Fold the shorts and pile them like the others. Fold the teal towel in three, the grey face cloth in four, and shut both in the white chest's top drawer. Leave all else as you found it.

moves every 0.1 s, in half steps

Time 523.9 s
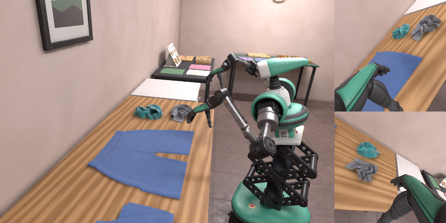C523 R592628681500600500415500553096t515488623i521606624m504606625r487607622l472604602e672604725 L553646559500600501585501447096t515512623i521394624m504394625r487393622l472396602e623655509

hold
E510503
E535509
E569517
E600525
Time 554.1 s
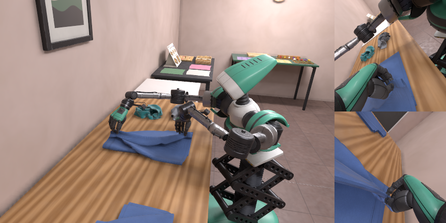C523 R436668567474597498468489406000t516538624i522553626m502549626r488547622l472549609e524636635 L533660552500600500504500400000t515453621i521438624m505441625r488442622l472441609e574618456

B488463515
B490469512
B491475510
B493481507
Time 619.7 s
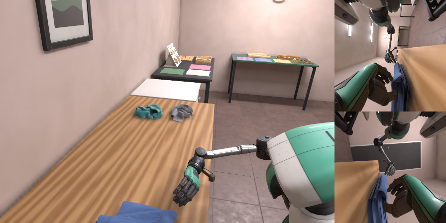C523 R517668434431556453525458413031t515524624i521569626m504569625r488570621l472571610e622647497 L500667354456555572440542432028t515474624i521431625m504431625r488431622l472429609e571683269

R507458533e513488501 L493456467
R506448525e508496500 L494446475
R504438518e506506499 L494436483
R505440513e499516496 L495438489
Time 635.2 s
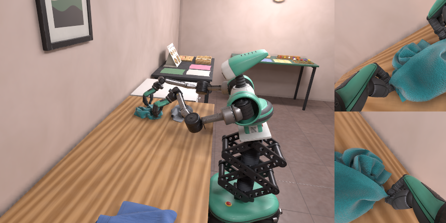C523 R471681706500600500402500480000t516540625i522551626m502553626r488547622l472549609e577646718 L489678654479598496595521521000t516459625i522448626m505450625r488453622l472451610e547658582

hold
Rt504540478
Rt505538479i496476488
hold
hold
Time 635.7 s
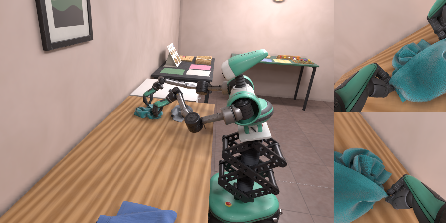C523 R471681706500600500402500480000t515543624i522552626m504543622r488547622l472549609e577646718 L489678654479598496595521521000t516459625i522448626m505450625r488453622l472451610e547658582

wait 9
R502486500500500502500 L502486498500506500500
R502472498499502504500 L502472498500514500500
R503462497499504506500 L501462496500518500500
R505460497499504506500 L503460495500520500500
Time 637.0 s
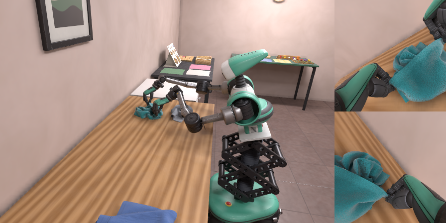C523 R471677705498600500402498481000t515543624i522552626m504543622r488547622l472549609e578645720 L489674654479598497597521514000t516459625i522448626m505450625r488453622l472451610e546657580

R508460498498504509500e513492524 L502460491500522500500
R510458498498506511500 L502460491500522502500
R514458497499508513500 L504462489500524502500
R516458498499508513500 L504462489500524502500
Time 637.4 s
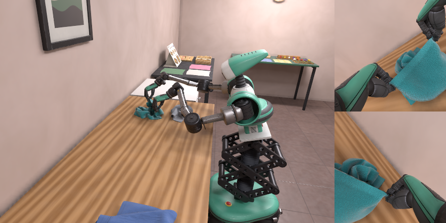C523 R473668705491600499402491485000t515543624i522553626m504543622r488547622l472549609e581645725 L490666653478598500598522499000t516459625i522448626m505450625r488453622l472451610e545655574

R521460502497508513500 L503464485501524504500e496486462
R523460501497508513500 L505466485501524504500
R525462501497508513500 L504468483501524504500
R525464503499508513500 L504470483500522502500
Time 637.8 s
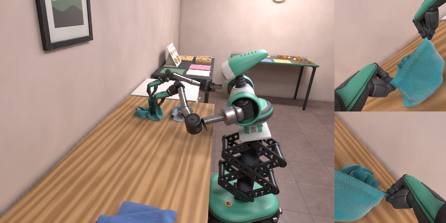C523 R477661705481598498402481491000t515544624i522553626m504543622r488547622l472549609e586646731 L491659650476597505595525483000t516459625i522448626m505450625r488453622l472451610e545653567

R525470503499508513500 L505476485500520502500
R523474503498506511500 L503480485500518502500
R515482503499504506500 L502488489
hold
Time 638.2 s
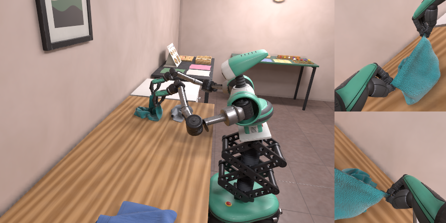C523 R481655705474597499404474495000t515544624i522553626m504544622r488547622l472549609e591646735 L491655647475597507592526472000t516459625i522448626m505450625r488453622l472451610e546653562

hold
hold
hold
hold
R504482499500500502500 L497480497500504502500
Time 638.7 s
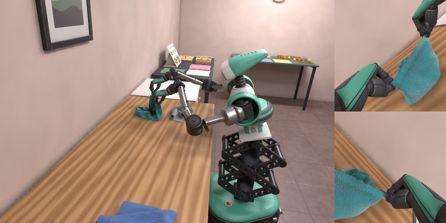C523 R481655705474597499404474495000t515544624i522553626m504544622r488547622l472549609e591646735 L491655647475597507592526472000t516459625i522448626m505450625r488453622l472451610e546653562

R505466497499500504500 L495464495501506504500
R507452496499500506500 L492452493501506506500
R509452496499500506500 L492452493503506505500
R509450496499500506500 L490448494503506505500
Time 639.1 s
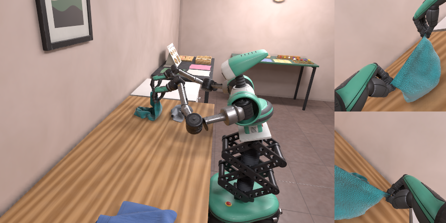C523 R482647705471596499404471495000t515544624i522553626m504544622r488547622l472549609e591644735 L490647646473596509590529469000t516459625i522448626m505450625r488453622l472451610e545650561

R509450496499500504500 L490448494503506505500
R509448496499500504500 L490444494501506506500
R509446494499500506500e501480504 L490442494501506506500
R511444493499500506500e501476504 L490442494504506507500e495472497
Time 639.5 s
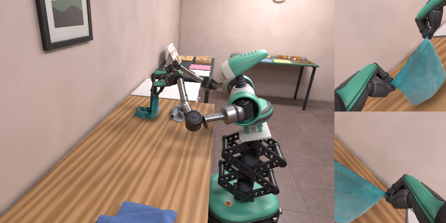C523 R483637704467594498406467496000t515544624i522553626m504544622r488547622l472549609e590641736 L488636645470595512588532465000t516459625i522448626m505450625r488453622l472451610e544645562

R511442495499500506500 L492440493504508507500
R511440495499500506500 L492440493504508507500
R511440493500498508500 L493438495501506506500
R511438495500500508500 L491436496503504505500
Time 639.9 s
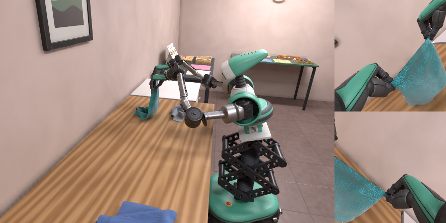C523 R485625703463593498407463495000t515544624i522553626m504544622r488547622l472549609e590637736 L486624644466593515585537462000t516459625i522448626m505450625r488453622l472451610e543640562

R511438495499500506500 L493436495504504507500
R511434495499500506500 L493436495504504507500
R513434495499500506500 L493434495504502507500
R514434497500500508500 L491434496503502505500
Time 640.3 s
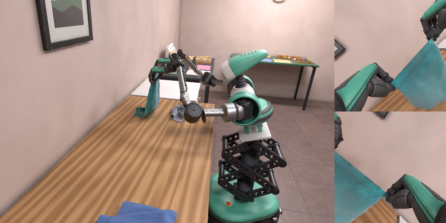C523 R487614702459591498409459495000t515544624i522553626m504544622r488547622l472549609e588632734 L484613644463591518582541461000t516459625i522448626m505450625r488453622l472451610e542634564

R514434497500500508500 L493434495504502507500
R511434495499500506500 L493432495504504507500
R513434493499500506500 L495434495504504507500e501462506
R513434495500500508500 L495434495503502505500
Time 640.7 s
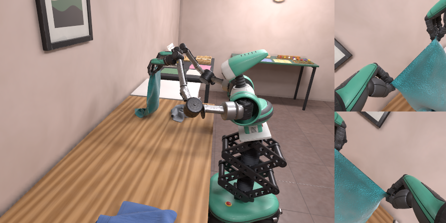C523 R489599701454589497411454496000t515544624i522553626m504544622r488547622l472549609e587626733 L482598643459589521579546460000t516459625i522448626m505450625r488453622l472451610e542627567

R511436495500500508500 L497436495502502508500
R511436495500500508500e498466492 L499436496504502507500
R509438496500500508500 L501436494504502507500
R511438495500500508500 L501438494504500507500
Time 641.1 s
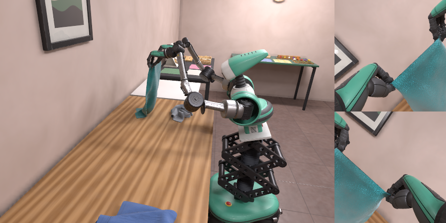C523 R491586700449586498414449496000t515544624i522553627m504544622r488547622l472549609e586620731 L481585642455586523577550460000t516458625i522448626m505450625r488453622l472451610e543619569

R509440496500500508500 L503440495504500507500
R509440496500500508500 L501442496504500507500
R509444496500500508500 L503442493504500507500
R509444494498500509500 L503444493504500507500
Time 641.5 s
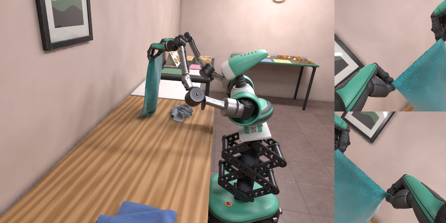C523 R492576699445584497416445496000t515544624i522553627m504544622r488547622l472549609e585614728 L481575641452584525575554461000t516458625i522448626m505450625r488453622l472451610e544613571

R507446494498500509500 L503446495504500507500
R507448496499500506500 L503448495504500507500
R507450496499500506500 L503450495504500507500
R507452496499500506500 L505452495504500507500
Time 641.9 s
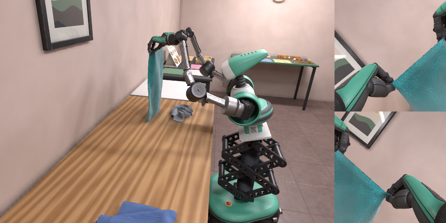C523 R494564698441581497419441496000t515544624i522553627m504544622r488547622l472549609e585608725 L482563640448581527572559463000t516458625i522448626m505450625r488453622l472451610e546607573

R505456495499500506500 L505456495503500505500
R503470497 L503472497
L502488500500500502500
R500498502500500502500
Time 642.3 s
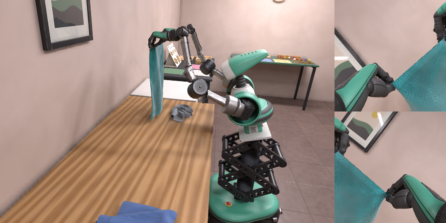C523 R494558697439579497421439496000t515544624i522553627m504544622r488547622l472549609e584605722 L482557640446579528570561464000t516458625i522448626m505450625r488453622l472451610e547604575

R500500502
hold
hold
hold
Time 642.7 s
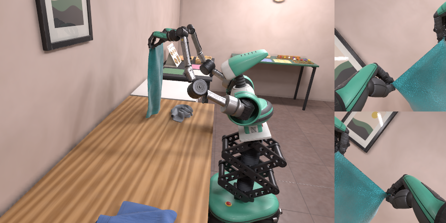C523 R494558697438579497421438496000t515544624i522553627m504544622r488547622l472549609e584605723 L482557640445579528570561464000t516458625i522448626m505450625r488453622l472451610e547604575

hold
hold
hold
hold
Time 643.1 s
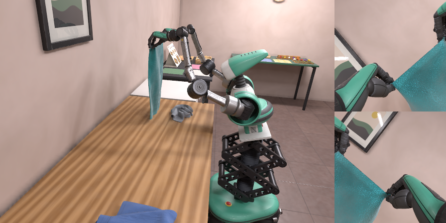C523 R494558697439579497421438496000t515544624i522553627m504544622r488547622l472549609e584605723 L482557640445579528570561464000t516458625i522448626m505450625r488453622l472451610e547604575

hold
hold
L502498500
hold
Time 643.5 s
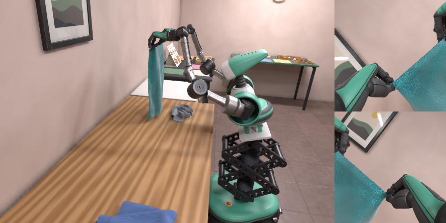C523 R494558697439579497421438496000t515544624i522553627m504544622r488547622l472549609e584605723 L482557640445579528570561464000t516458625i522448626m505450625r488453622l472451610e547604575

hold
hold
hold
hold
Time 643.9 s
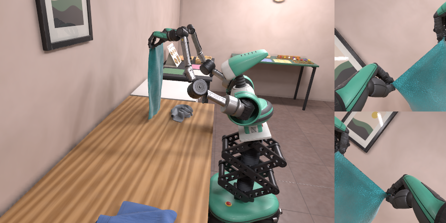C523 R494558697439579497421438496000t515544624i522553627m504544622r488547622l472549609e584605723 L482557640445579528570561464000t516458625i522448626m505450625r488453622l472451610e547604575

hold
hold
hold
hold
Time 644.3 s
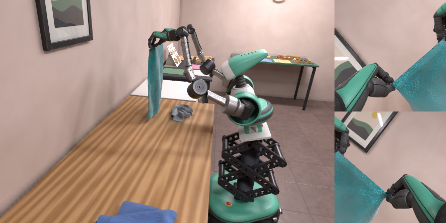C523 R494558697439579497421438496000t515544624i522553627m504544622r488547622l472549609e584605723 L482557640445579528570561464000t516458625i522448626m505450625r488453622l472451610e547604575

hold
hold
hold
hold
